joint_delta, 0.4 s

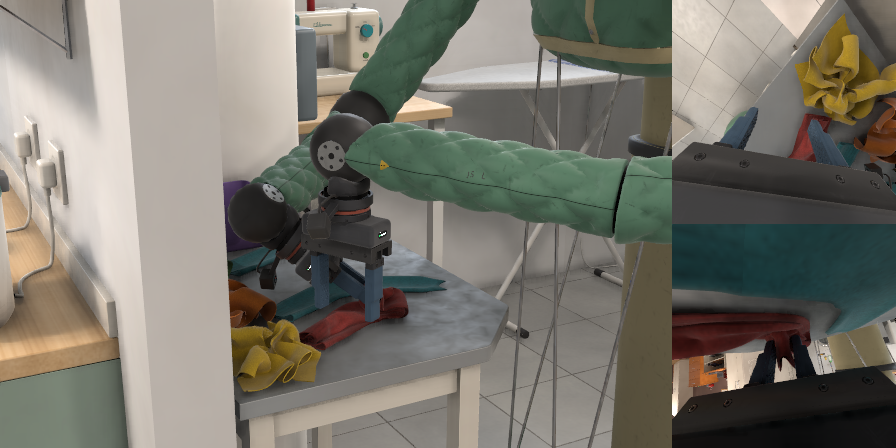R joints 31 18 -56 84 85 -101 80, 564 50 30, -70 36 -62, -45 -89 0, 23. L joints 31 38 -51 106 47 -95 78, 671 193 85, 0 0 -100, 47 -88 0, 70. Torso joints 893. Base. Camera 1179 1256 560, -40 -87 -30, -90 43 -2

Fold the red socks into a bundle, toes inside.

R512498505482507490490504 B500500500
